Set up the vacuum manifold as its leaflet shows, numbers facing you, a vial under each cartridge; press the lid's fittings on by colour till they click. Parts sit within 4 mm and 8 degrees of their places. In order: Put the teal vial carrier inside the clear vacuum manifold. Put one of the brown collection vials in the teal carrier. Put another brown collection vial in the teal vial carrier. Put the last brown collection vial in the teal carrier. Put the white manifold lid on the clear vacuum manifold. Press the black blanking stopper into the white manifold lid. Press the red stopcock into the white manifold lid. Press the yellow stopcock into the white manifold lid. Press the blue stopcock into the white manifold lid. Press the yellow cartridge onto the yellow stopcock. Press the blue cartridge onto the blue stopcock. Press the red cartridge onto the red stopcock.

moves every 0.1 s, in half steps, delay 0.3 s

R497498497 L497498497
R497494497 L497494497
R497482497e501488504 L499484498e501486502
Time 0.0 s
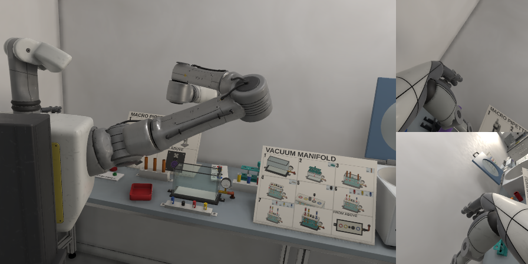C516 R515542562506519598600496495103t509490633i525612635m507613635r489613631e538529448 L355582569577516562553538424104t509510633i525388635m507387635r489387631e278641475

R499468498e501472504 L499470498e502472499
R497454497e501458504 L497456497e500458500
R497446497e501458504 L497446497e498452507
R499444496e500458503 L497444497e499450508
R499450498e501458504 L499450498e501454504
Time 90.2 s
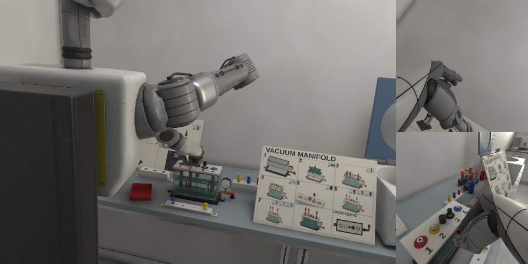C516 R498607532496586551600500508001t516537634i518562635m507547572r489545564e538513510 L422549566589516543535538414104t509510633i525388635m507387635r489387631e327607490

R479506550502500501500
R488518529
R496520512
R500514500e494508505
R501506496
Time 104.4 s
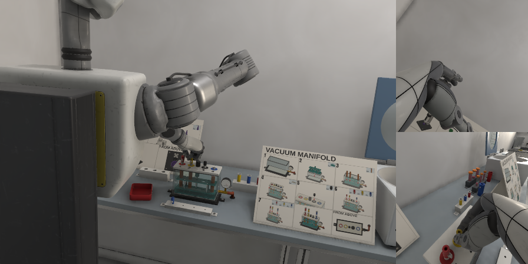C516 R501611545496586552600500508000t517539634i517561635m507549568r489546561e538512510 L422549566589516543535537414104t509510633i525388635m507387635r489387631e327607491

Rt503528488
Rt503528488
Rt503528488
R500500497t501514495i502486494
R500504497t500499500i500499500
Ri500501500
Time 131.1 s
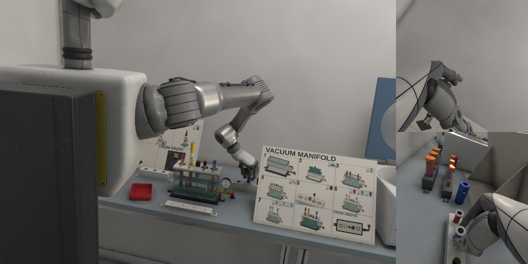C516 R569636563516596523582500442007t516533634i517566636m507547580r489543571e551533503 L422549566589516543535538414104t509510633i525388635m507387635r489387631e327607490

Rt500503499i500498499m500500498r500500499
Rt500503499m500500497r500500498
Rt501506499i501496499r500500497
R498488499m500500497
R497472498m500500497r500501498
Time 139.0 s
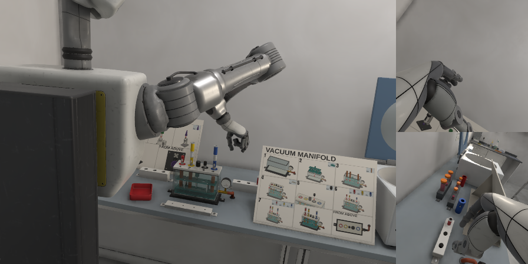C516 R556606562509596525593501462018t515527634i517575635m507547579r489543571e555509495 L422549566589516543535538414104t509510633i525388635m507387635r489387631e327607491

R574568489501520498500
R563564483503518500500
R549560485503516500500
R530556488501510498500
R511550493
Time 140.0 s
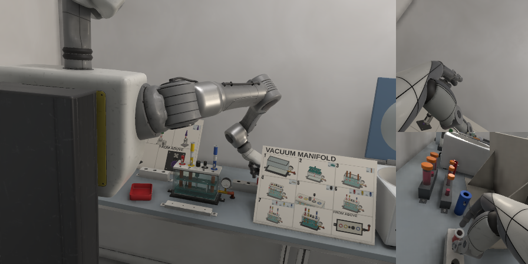C516 R580635561516596523582500442018t515527634i517575635m507547580r489543571e556532499 L422549566589516543535538414104t509510633i525388635m507387635r489387631e327607491

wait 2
Rt501504500i500498501
Rt501506500i500497501
Ri500496500
Rt501505500i500494500
Rt501504500i500494500
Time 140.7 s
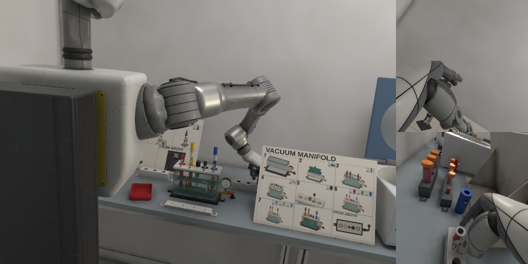C516 R580636561516596523582500443016t515528634i517574636m507547580r489543571e556533499 L422549566589516543535538414104t509510633i525388635m507387635r489387631e327607491

Rt501504500i500495500
Rt501504500i501494500
Rt501504500i501494500
Rt500500499i500497500
Rt500504499i500496498m500500498r500500499
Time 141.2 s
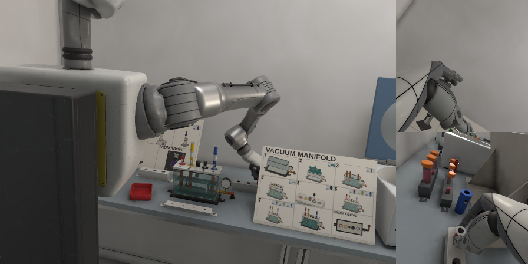C516 R580636561516596523582500443005t516536634i517566636m507547581r489543571e556533499 L422549566589516543535538414104t509510633i525388635m507387635r489387631e327607491

Rm500500497r500501498
Rt501507499i501495499m500500496r500500497
R497490498t501506499m500500497r500500497
R497474498e496486505
R498454499e500468497
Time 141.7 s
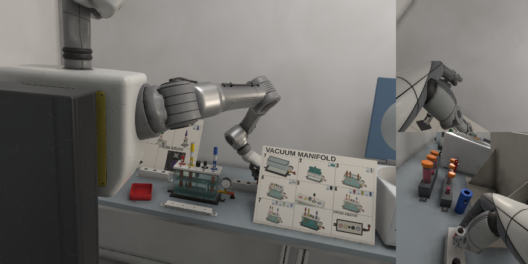C516 R580636561516596523582500443003t516536635i517564635m507548578r489544569e556533499 L422549566589516543535538414104t509510633i525388635m507387635r489387631e327607491

R496434499500498500500
R485418503500490500500m500500499r500501499
R468406508500480500500
R449404514500474500500
R435406515500472500500
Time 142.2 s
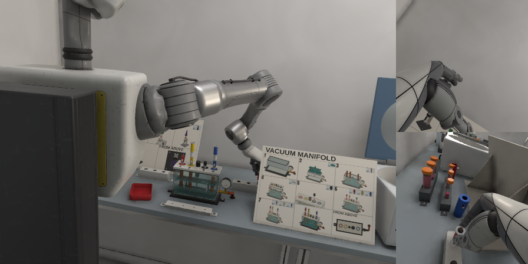C516 R579626561516596523583500444003t516537635i517564636m507548576r489543567e557523496 L422549566589516543535538414104t509510633i525388635m507387635r489387631e327607491

R429412516500472500500
R423416514500472500500
R423420508498472499500
R419420506498472499500
R416424503499472502500e482454497
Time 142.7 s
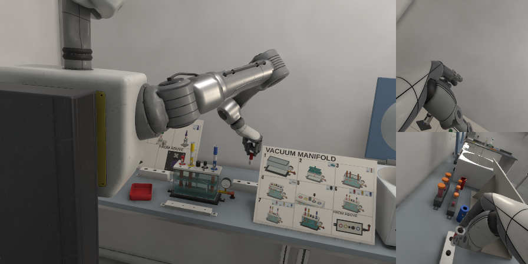C516 R565603565510596527593500464003t516537635i517564636m507548575r489544566e557507491 L422549566589516543535538414104t509510633i525388635m507387635r489387631e327607491

R412426500499472502500e481452495
R411430494499470502500e481456495
R409432490500470500500
R407436486500472500500
R405442482500472500500
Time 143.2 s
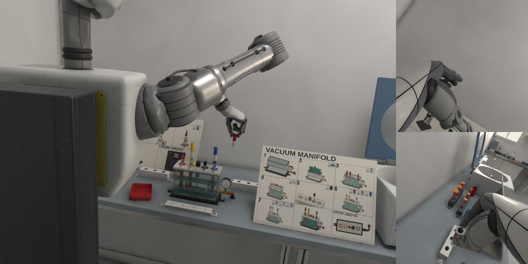C516 R543584566503596528599500489003t516537635i517564636m507548575r489544566e554494489 L422549566589516543535538414104t509510633i525388635m507387635r489387631e327607491

R402450477499472502500
R400458468499472502500
R398474462499470502500e472472506
R400492456500470500500
R409518455500472500500
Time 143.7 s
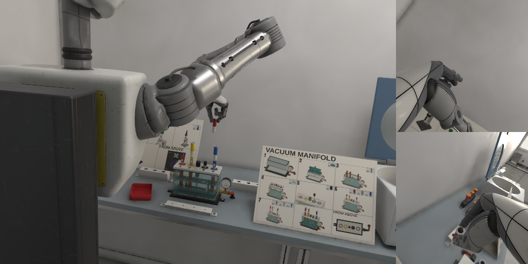C516 R519569562496596528599500514003t516537635i517564636m507548575r489544566e549485487 L422549566589516543535538414104t509510633i525388635m507387635r489387631e327607491

R423546456499474502500
R444566464499474502500
R464574475499476502500
R481570482499480502500
R491562488499484502500
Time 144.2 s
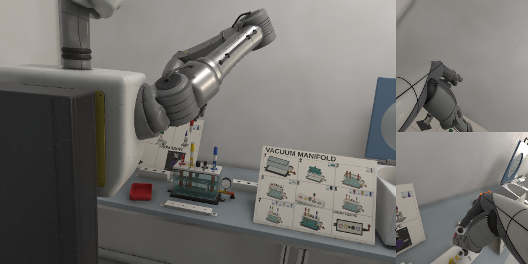C516 R496573551490596526592500538003t516537635i517564636m507548575r489544566e542484493 L421549566589516543535537414104t509510633i525388635m507387635r489387631e327607491

R498548493500488500500e499524517
R499536494500492500500e497518513
R500522497e497514510
R500512497500498500500e501510506
Re500504503
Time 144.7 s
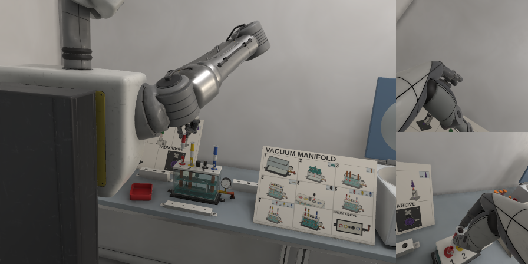C516 R492589548486596524585500552003t516537635i517564636m507548575r489544566e541491499 L422549566589516543535538414104t509510633i525388635m507387635r489387631e327607491

hold
hold
R501502496504500498500
R501506496506500495500
R499508494506500495500
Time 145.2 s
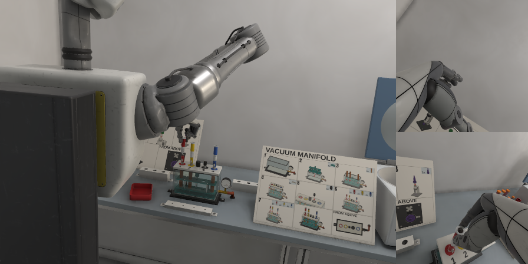C516 R492592548485596523585500553003t516537635i517564636m507548575r489544566e541492499 L422549566589516543535538414104t509510633i525388635m507387635r489387631e327607491

R500506497
R500506497
R500506497
hold
hold
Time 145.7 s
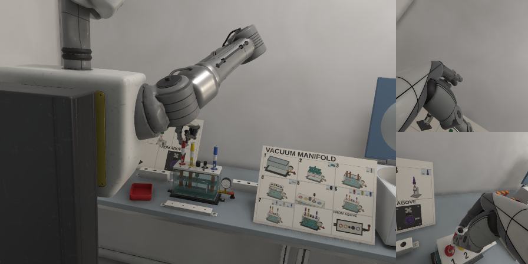C516 R492594548488596527585496553003t516537635i517564636m507548575r489544566e540493501 L422549566589516543535537414104t509510633i525388635m507387635r489387631e327607491

hold
Rt502511497i501488496
Rt503521492i503478491m500500498r500500499
R501504498t504530487i505470485m500500497r500501497
R501508498t504530487m500500497
R500510497t504530487i506470486m500500497r500501497
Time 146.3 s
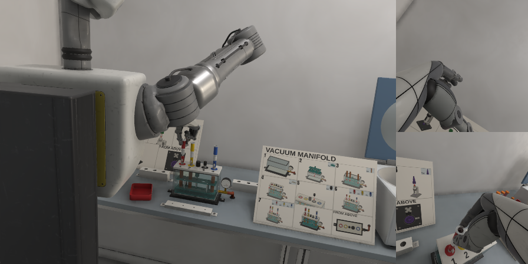C516 R492594548488596527585496553002t516538634i517563636m507548575r489544566e539494501 L422549566589516543535537414104t509510633i525388635m507387635r489387631e327607491

R500510497t504529488m500500497r500501497
R500512497t504529488m500500497
R501512498t504529488m500500497
R501512498t504529488m500501498
R501514498t504529488
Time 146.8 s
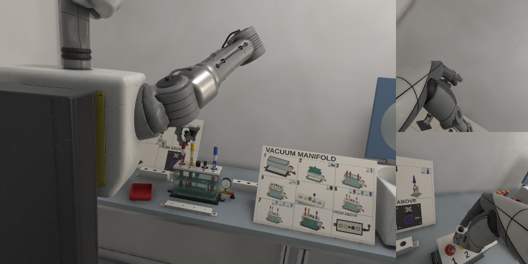C516 R492595548488595527585496553001t517539634i517563636m507548570r489546561e539494502 L422549566589516543535538414104t509510633i525388635m507387635r489387631e327607491

Rt504529488
Rt504529488
R500504497t504529488
R501500498t504529488
R501496498t504529488
